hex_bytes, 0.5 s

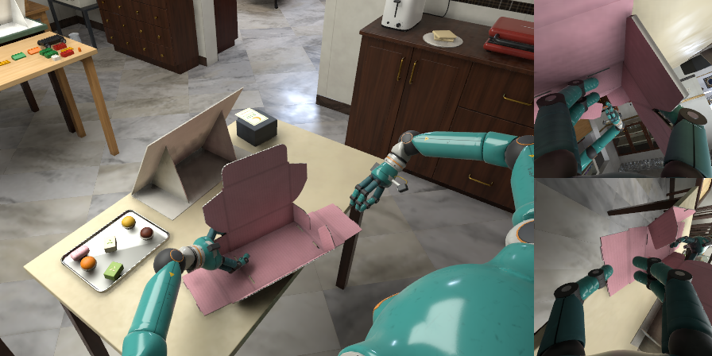R 282 830 861, -60 70 -39, -59 -71 -38, 28, tips 0 -23 145, 12 21 146, -12 23 146. L -82 856 727, 58 49 65, -50 -43 76, 67, tips 0 43 145, 12 -41 146, -12 -41 146. Base. Camera 897, 0 64 77, 100 -1 0

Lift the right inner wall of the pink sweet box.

80468E8D481680880FC6F8007D680C80081C80A80080480C80080080080080080054B800800800800800800800800800800800800
